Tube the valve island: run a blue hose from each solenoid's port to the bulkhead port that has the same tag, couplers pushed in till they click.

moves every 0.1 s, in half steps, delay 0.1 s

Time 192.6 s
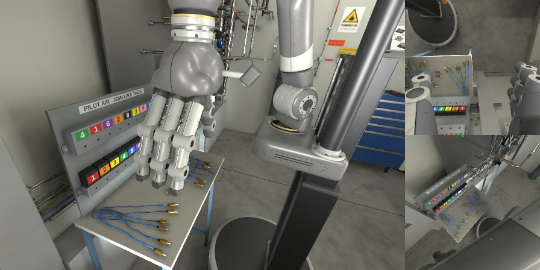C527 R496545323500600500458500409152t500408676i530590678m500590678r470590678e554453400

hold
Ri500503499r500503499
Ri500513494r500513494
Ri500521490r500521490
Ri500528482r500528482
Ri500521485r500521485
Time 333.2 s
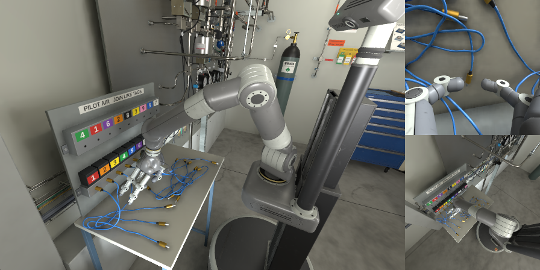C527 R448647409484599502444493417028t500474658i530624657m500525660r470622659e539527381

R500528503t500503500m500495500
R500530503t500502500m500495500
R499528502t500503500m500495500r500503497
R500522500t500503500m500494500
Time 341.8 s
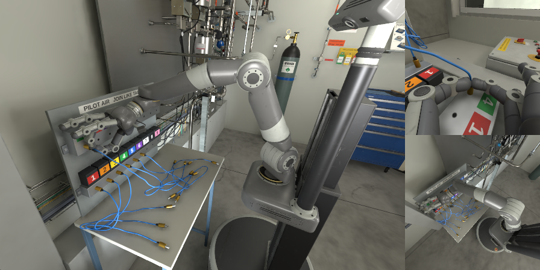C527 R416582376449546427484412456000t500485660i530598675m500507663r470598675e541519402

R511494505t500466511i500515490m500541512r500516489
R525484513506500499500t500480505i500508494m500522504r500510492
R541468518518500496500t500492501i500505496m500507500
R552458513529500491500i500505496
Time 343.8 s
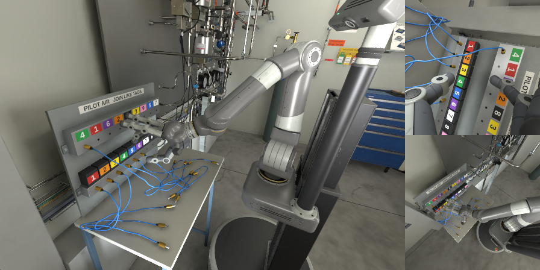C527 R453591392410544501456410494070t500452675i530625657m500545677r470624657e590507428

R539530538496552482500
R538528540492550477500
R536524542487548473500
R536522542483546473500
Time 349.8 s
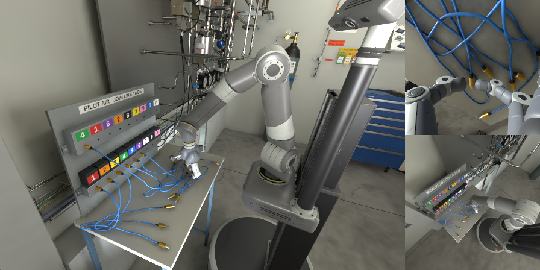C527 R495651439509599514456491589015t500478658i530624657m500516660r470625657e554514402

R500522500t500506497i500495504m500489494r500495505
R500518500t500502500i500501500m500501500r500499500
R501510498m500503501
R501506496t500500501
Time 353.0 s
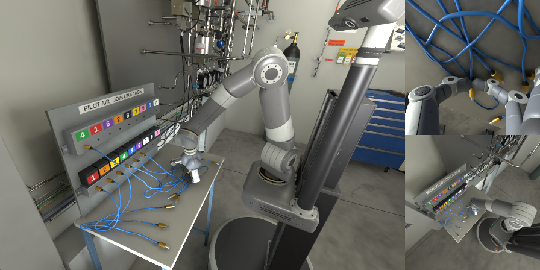C527 R496655436509598517464487593000t500487657i530619662m500509660r470618662e552515398

R500476500i500493505m500492496
R500472500t500505498m500492496r500493504
R500476500t500505497m500492495r500494504
Rt500506497i500495503m500491495r500494504
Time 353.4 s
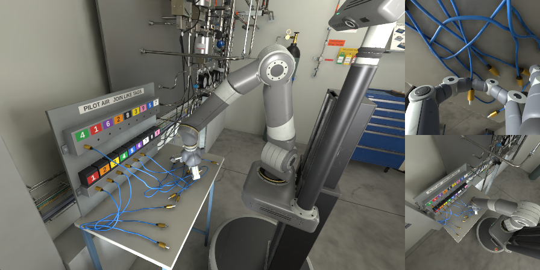C527 R496650436508598517464487593000t500487657i530612667m500508660r470610668e556513400

Rt500507497i500493504m500490494r500495503
Ri500492505r500494503
Rt500507496i500493504m500489493r500495503
R503496510t500508495i500494504m500487492r500495503
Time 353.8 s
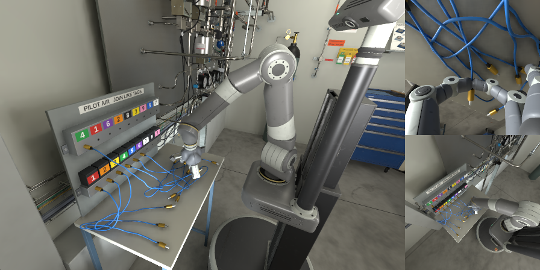C527 R496649436509598517464487593000t500488658i530604672m500508660r470603672e557513400

R508492526501502498500i500494503r500495502e502500501
R510484547t500509495i500495503m500486491r500495502
R509474566504500498500r500496502
R503460577506488502500i500496502r500497502
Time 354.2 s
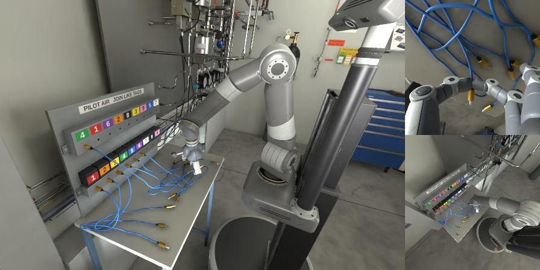C527 R498646446510598518465486593000t500488658i530598675m500508660r470597675e558512403

R490446575511472508500
R479442559514460515500
R471450533511454518500
R465458514507452520500
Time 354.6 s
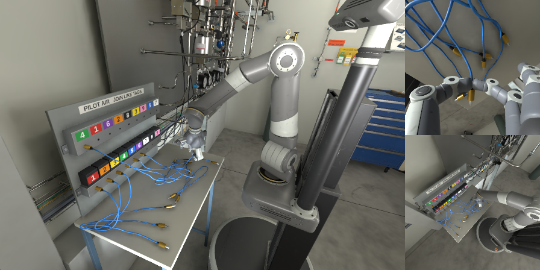C527 R495635458497597525446477581000t500488658i530596676m500508660r470595676e568509410

R463460503506452522500
R461462499506454522500
R461464496506454522500
R460464493508454523500
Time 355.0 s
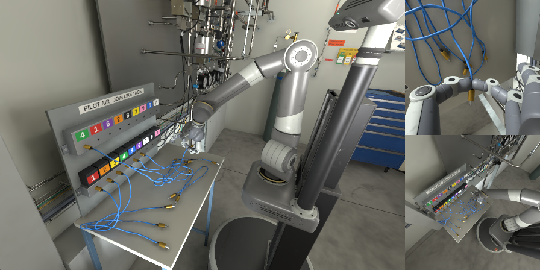C527 R486627459472593524426463556000t500488658i530596676m500508660r470595676e584507423

R462466492509454524500e552508551
R461468489510456527500e544508545
R458470486513460529500e536508532
R463474486513468527500e524504515
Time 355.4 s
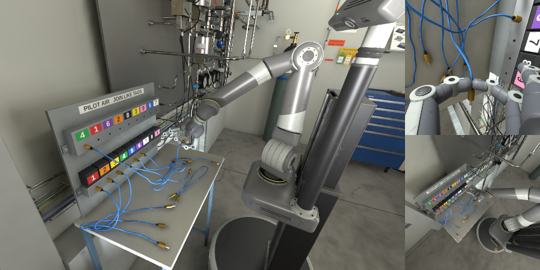C527 R477619456448583517420445525000t500488658i530596676m500508660r470595676e594508433

R475482487509478521500
R483488490507486520500
R485490489507490518500
R484492488507490518500
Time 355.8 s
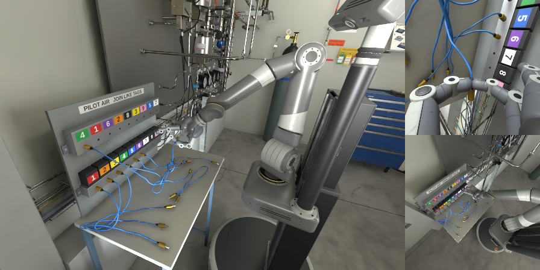C527 R471615453432572514428431508000t500488658i530596676m500508660r470595676e598508433

R479494485506484522500
R475496479506476529500
R474498481506472532500
R479502485502472528500
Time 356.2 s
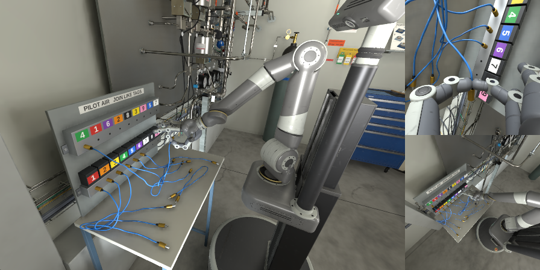C527 R465613449419558506442419494000t500488658i530596676m500508660r470595676e593507424

R485506484498470523500
R487508483497468520500
R492512484497464518500
R493516485494462515500e385522495
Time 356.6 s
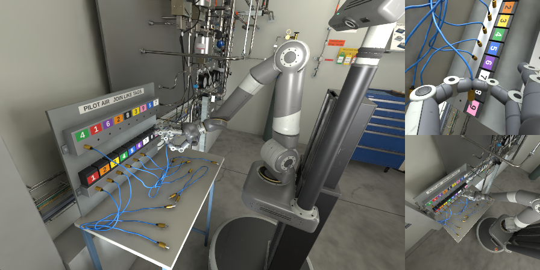C527 R462614445411543486459410483000t500488658i530596676m500508660r470595676e577507420

R495520486492460514500
R497524488492458511500
R495528486491454509500
R491530489491450509500
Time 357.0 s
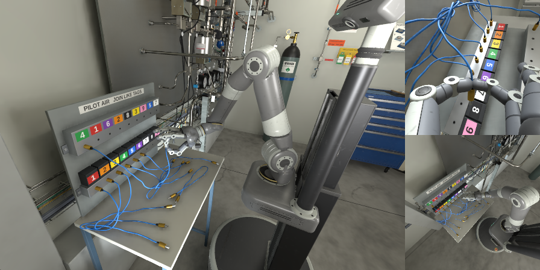C527 R461619441416534457473406477000t500488658i530596676m500508660r470595676e552513421

R486532492491450509500
R475530497491452506500
R464526501495458504500
R453522510498468503500
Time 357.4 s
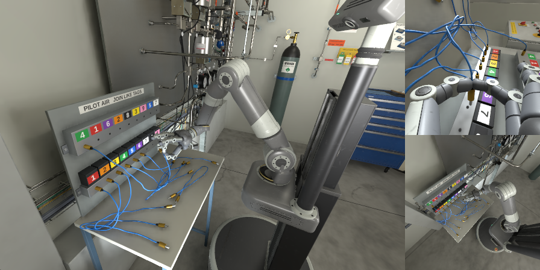C527 R458626440436528428486404475000t500488658i530596676m500508660r470595676e531527434

R452514512499478502500
R461506513
R477500508502498501500
R490498503
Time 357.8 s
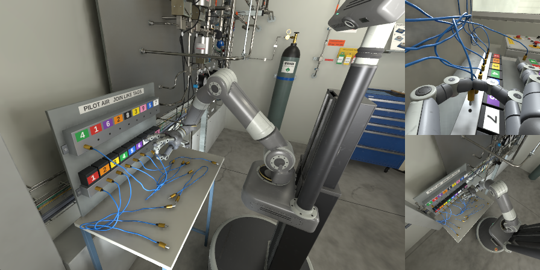C527 R449629442447527420490404474000t500488658i530596676m500508660r470595676e522537441

R497500500
Re495502494
hold
hold
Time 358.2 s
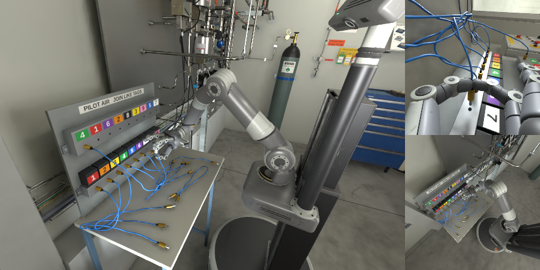C527 R448629442447527420491404474000t500488658i530596676m500508660r470595676e521538441

hold
R486502502
R472502504
R474502506
